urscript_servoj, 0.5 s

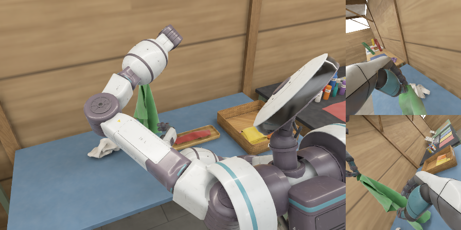R joints 69 -3 -71 106 -43 -113 148, 677 210 1134, 94 29 -18, 29 -96 0, 40, tips 21 27 154, 30 88 154, 6 88 154. L joints 128 32 -81 88 53 -115 116, 846 198 1357, 35 -1 -94, -32 -94 -11, 0, tips 19 -52 153, 29 -68 155, 5 -57 153. Torso joints 485. Base. Camera -343 499 1898, 78 -29 -55, -38 -93 -4
servoj([1.2064, -0.0601, -1.2344, 1.8452, -0.7565, -1.9695, 2.5785]) # right
rq_move(169) # right
set_thumb([0.021, 0.027, 0.154]) # right
set_index([0.030, 0.088, 0.154]) # right
set_middle([0.006, 0.088, 0.154]) # right
servoj([2.2281, 0.5658, -1.4163, 1.5378, 0.9237, -2.0087, 2.0253]) # left
rq_move(255) # left
set_thumb([0.019, -0.052, 0.153]) # left
set_index([0.029, -0.068, 0.155]) # left
set_middle([0.005, -0.057, 0.153]) # left
set_torso([0.485])
set_base([0.000, 0.000, 0.0000])

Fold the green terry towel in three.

servoj([1.2320, -0.0801, -1.2477, 1.8153, -0.7487, -2.0040, 2.5941]) # right
set_thumb([0.021, 0.028, 0.154]) # right
set_index([0.030, 0.089, 0.155]) # right
servoj([2.2468, 0.5622, -1.4526, 1.5393, 0.9536, -1.9925, 2.0541]) # left
set_thumb([0.025, -0.086, 0.138]) # left
set_index([0.029, -0.043, 0.144]) # left
set_middle([0.007, -0.049, 0.148]) # left
